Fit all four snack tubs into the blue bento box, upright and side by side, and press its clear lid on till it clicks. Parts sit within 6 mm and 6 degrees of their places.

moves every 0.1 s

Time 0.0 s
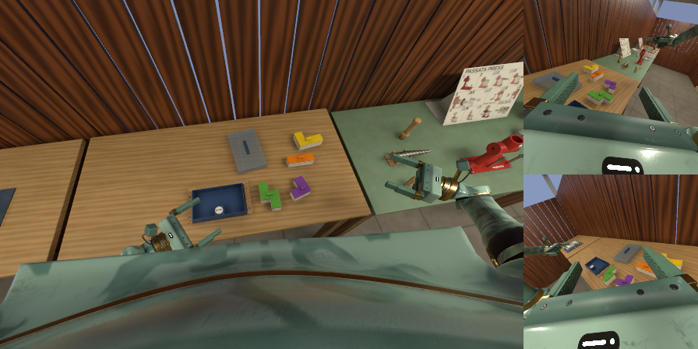C562 R599642329411507546547514587110e611594261 L461656298578509562562504422110e432610205

hold
B500498504
B501494515
B503489530
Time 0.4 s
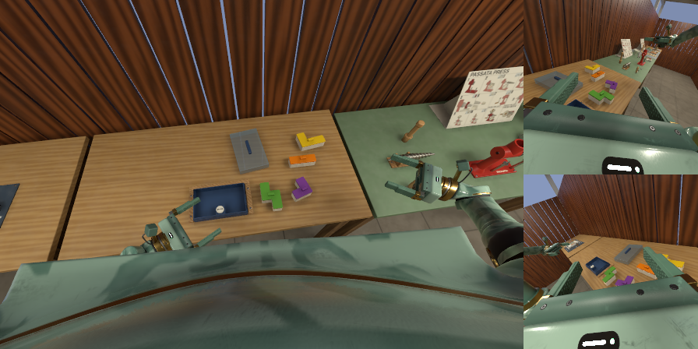C562 R599642330412508546547514587110e611594260 L461656299578509562562504422110e431610207

B504484543
B505480554
B507477563
B508474568
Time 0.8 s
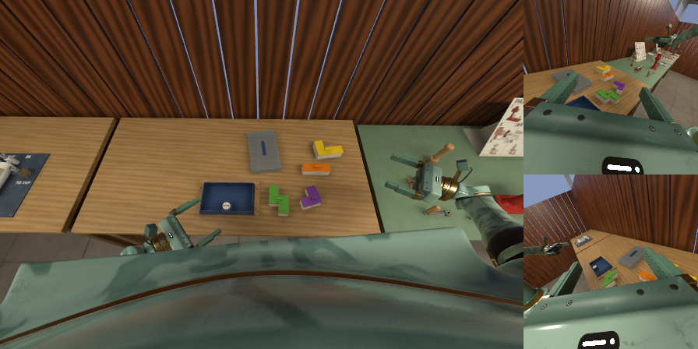C562 R599642330411507546547514587110e610594258 L461656298578509562562504422110e429610207

B507473571
B507474570
B507476566
B506478558
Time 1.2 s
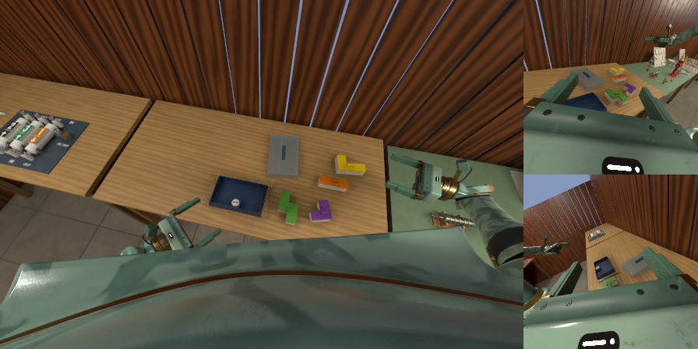C562 R599643329411507546546514587110e609594258 L461656298578509562562504422110e429610207

B505482548
B503487536
B502492522
B501496509
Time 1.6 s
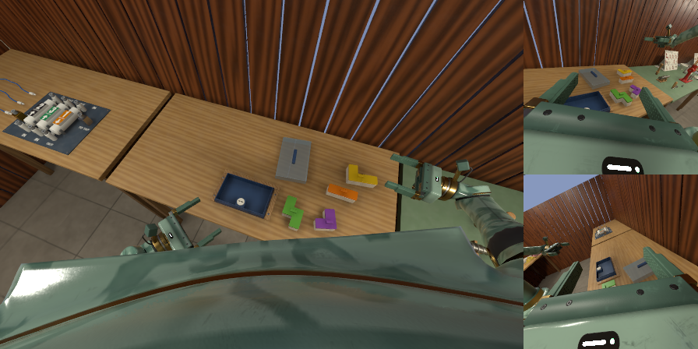C562 R599643329411507546546514587110e610594261 L461656298578509562562504422110e431610205

hold
hold
hold
hold
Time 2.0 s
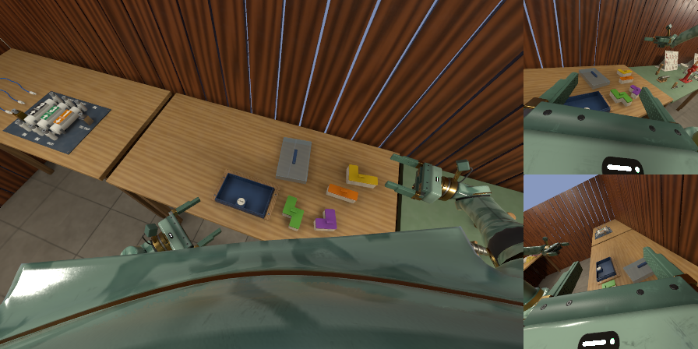C562 R599642329411507546547514587110e611594261 L461656298578509562562504422110e432610206

L495504506
L489509513499499501500
L481515522497498502500
R499501500 L474520529496497504500
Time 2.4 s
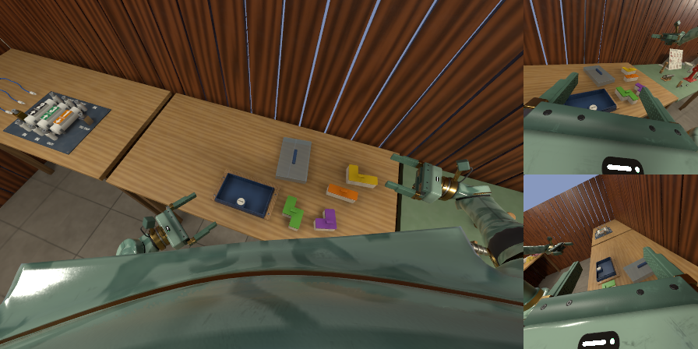C562 R599642329411507546547514587110e611594261 L455661306576513563564504423110e429612212

L471522533495497505500
L471522534495497505500
L471522534495496505500
L471523533494496505500
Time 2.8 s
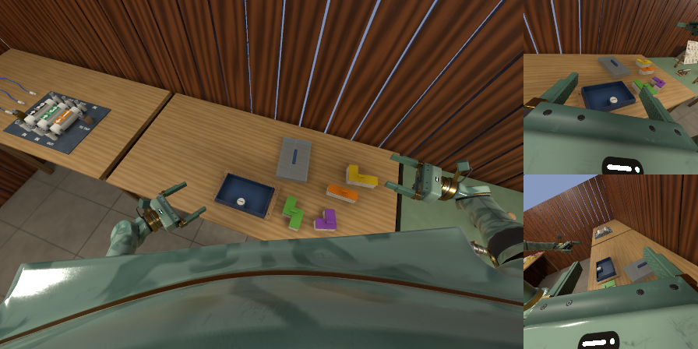C562 R599643329411507546547514587110e610594261 L442671321572522566567502426110e423613229

L473522531495496504500
L475519527496497504500
L483513518497498503500
L492507509
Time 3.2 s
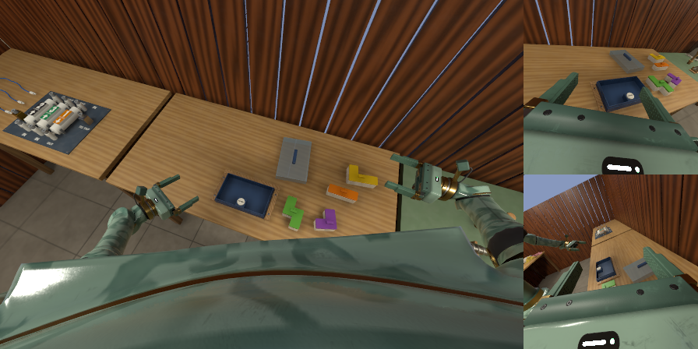C562 R599643329411508546547514587110e611594261 L433677331569528567570501428110e419609249

L497504503
hold
L500501499
hold
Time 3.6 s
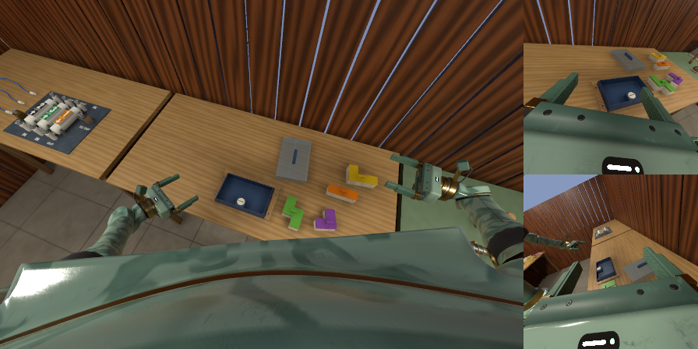C562 R599643329411507546547514587110e610594261 L432678331568528567570502428110e418608252

hold
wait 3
R500500500
Re502502496 Le500504495
Le500507492
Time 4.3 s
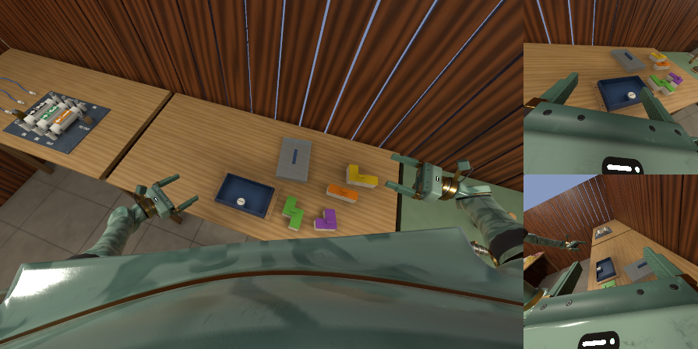C562 R599642329411508546547514587110e611593260 L432677331568529567570501428110e418608251

Re503505492 Le500508491
Re503506491 Le500508490
Re503507491 Le500510489
Re504508490 Le499510489
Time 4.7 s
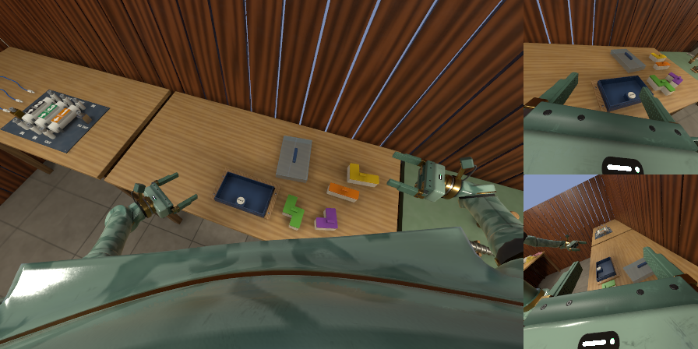C562 R599639329411507546547514587110e612593257 L432674331568529567570501428110e418609247

R500500499e504508490 L500500500e498511488
Re504509489 Le498512488
Re504510489 Le498513488
Re505511490 Le498514488
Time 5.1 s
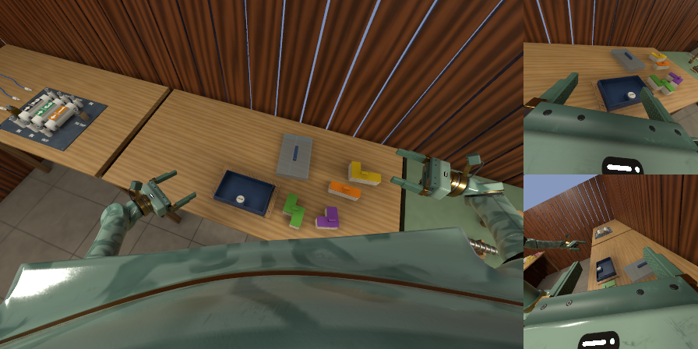C562 R599634329411508546547514587110e614592252 L432669331568529567570502428110e417610241

R500500500e505511490 Le497515488
Re505512490 Le496515488
Re505512490 Le496515489
Re505513490 Le495516489
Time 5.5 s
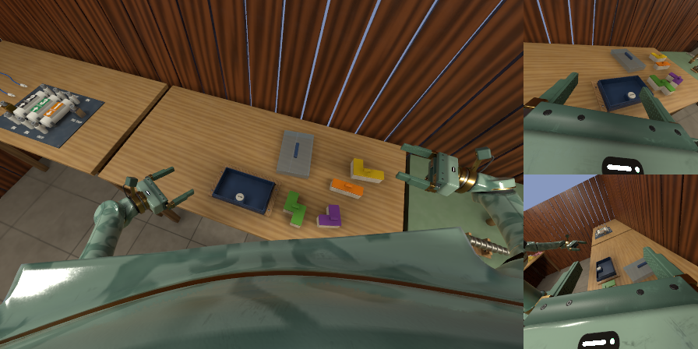C562 R599627329412508546547514587110e616591247 L432663331568529567570502429110e416610235

Re505514490 Le494516489
Re505514490 Le494517489
Re505514491 Le494517490
R500500499e505515491 L500499500500500499500e493517491
